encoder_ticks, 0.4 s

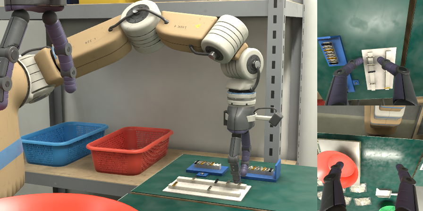R joints 168 -8 -143 70 -82 84 46, 380 -153 275, 0 0 -100, 0 100 0, 126, tips 0 -74 146, 0 74 147. L joints 127 18 -140 56 -72 44 -151, 530 349 38, 0 0 -100, -7 -100 0, 34, tips 0 25 147, 0 -25 147. Torso joints 271. Base. Camera 742 -669 355, -36 92 -16, 93 36 -1
3959,1957,421,2849,1119,3006,2568,126,0,-74,146,0,74,147,3489,2257,455,2688,1231,2548,329,34,0,25,147,0,-25,147,271,0,0,2048

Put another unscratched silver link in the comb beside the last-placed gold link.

3959,1957,421,2849,1119,3007,2568,126,0,-74,146,0,74,147,3483,2262,462,2696,1236,2537,336,34,0,26,147,0,-25,147,271,0,0,2048
